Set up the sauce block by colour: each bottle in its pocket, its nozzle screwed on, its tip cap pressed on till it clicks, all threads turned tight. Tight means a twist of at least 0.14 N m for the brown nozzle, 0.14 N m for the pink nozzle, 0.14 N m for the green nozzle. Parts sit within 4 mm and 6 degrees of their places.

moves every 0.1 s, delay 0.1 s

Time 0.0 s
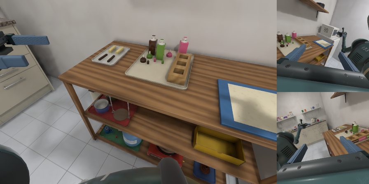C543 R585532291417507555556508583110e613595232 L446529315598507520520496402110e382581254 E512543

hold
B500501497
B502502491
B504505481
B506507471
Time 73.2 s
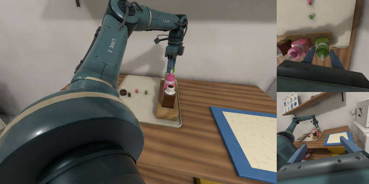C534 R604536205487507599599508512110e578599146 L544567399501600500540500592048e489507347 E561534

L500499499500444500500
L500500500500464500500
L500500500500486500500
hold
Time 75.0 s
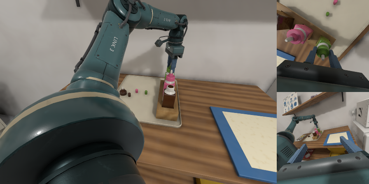C534 R604536205487507599599508512110e578599146 L544567398500600500499500600039e490506346 E561534

L500502500500560500500
L500502500500560500500
L500502500500560500500
L501502500500560500500e496509505
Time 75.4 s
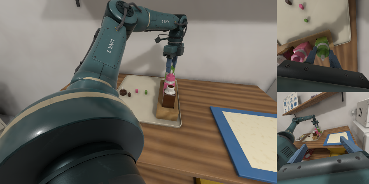C534 R604536205487507599599508512110e578599146 L544567398501600500575499566039e488508348 E561534

L500502500500560500500
L500502500500560500500
L500502500500560500500
L500502500500560500500
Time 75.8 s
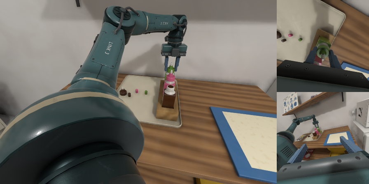C534 R604536205487507599599508512110e578599146 L544567398501600499599499486039e487511349 E561534

L500502500500560500500
L500502500500560500500e498507503
L500502500500560500500
L500502500500560500500
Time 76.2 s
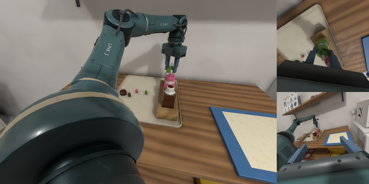C534 R604536205487507599599508512110e578599146 L544567398500600499554499416039e486513350 E561534

L500502500500560500500
L500503500500560500500
L500503500500560500500e498507503
L500503500500560500500
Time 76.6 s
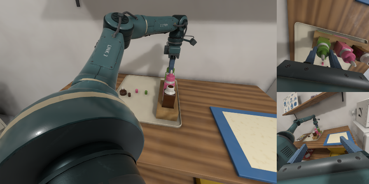C534 R604536205487507599599508512110e578599146 L544567398500600499471499404039e486515351 E561534

L500503500500560500500
L500503500500560500500
L500503500500560500500
L500503501500560500500e497506502
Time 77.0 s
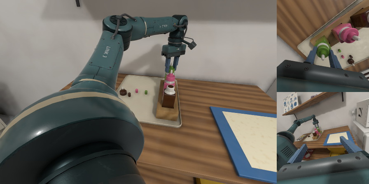C534 R604536205487507599599508512110e578599146 L544567398499600500408500460039e485516352 E561534

L500503501500560500500
L500503500500556500500
L500502500500536500500
L500502500500515500500
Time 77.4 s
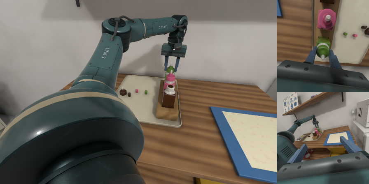C534 R604536205487507599599508512110e578599146 L544567398500600501409500542039e484518352 E561534

hold
hold
L500502500500499500510
L500502500500499500509
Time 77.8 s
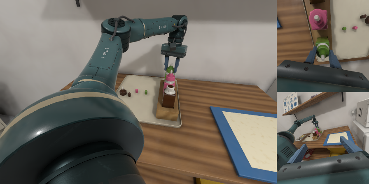C534 R604536205487507599599508512110e578599146 L544567398500600501416500554039e484518352 E561534

hold
hold
L500500500500497500500
L500500500500480500500
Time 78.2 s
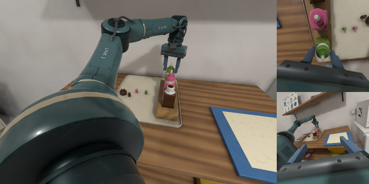C534 R604536205487507599599508512110e578599146 L544568398500600501415499553049e484518352 E561534

L500499500500461500500e502500500
L500499500500451500500
L500499500500449500500
L501499500500449500500
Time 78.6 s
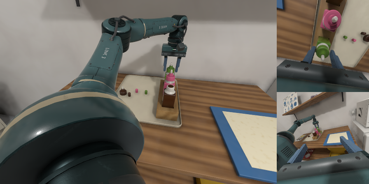C534 R604536205487507599599508512110e578599146 L543568398499600500401499510048e485518352 E561534

L501499500500449500500
L500501500500449500500e500499500
L500500500500449499500
L499501500500449500500
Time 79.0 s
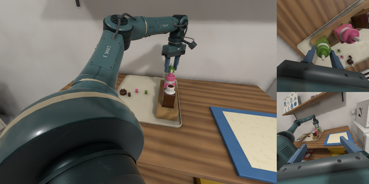C534 R604536205487507599599508512110e578599146 L544567398499600500420499441048e486516351 E561534

L500500500500452500500
L500500500500469500500
hold
L500500500500498500500
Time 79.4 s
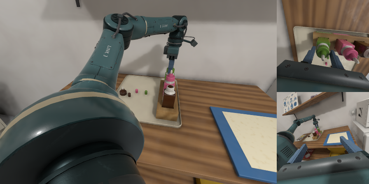C534 R604536205487507599599508512110e578599146 L544568398499600499470499405048e486515351 E561534

hold
hold
L500500500500500500487
hold
hold
